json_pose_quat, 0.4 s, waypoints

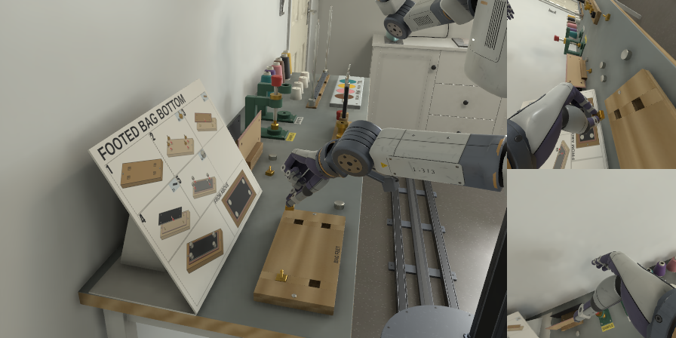R 544 -362 459, 49 66 -57, 75 -65 -11, 96, tips 15 -12 123, 21 106 124, 4 106 125, -13 107 122, -28 104 102. L 542 232 68, 56 -5 -83, -4 100 -8, 0, tips 15 -37 124, 16 -53 126, 6 -43 72, -10 -40 64, -21 -39 57. Base. Camera 576 1036 515, 5 -90 -43, -100 -6 2
{"right": {"position": [0.544, -0.362, 0.459], "rotation": [0.233, -0.817, -0.344, -0.399], "gripper": 0.096, "thumb": [0.015, -0.012, 0.123], "index": [0.021, 0.106, 0.124], "middle": [0.004, 0.106, 0.125], "ring": [-0.013, 0.107, 0.122], "little": [-0.028, 0.104, 0.102]}, "left": {"position": [0.542, 0.232, 0.068], "rotation": [0.290, -0.033, 0.956, -0.034], "gripper": 0.000, "thumb": [0.015, -0.037, 0.124], "index": [0.016, -0.053, 0.126], "middle": [0.006, -0.043, 0.072], "ring": [-0.010, -0.040, 0.064], "little": [-0.021, -0.039, 0.057]}, "base": [0.000, 0.000, 0.000]}

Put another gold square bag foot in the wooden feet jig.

{"right": {"rotation": [0.233, -0.817, -0.345, -0.399]}, "left": {"position": [0.509, 0.390, 0.067], "rotation": [0.280, 0.054, 0.956, -0.060], "thumb": [0.015, -0.039, 0.124], "index": [0.017, -0.051, 0.125]}}
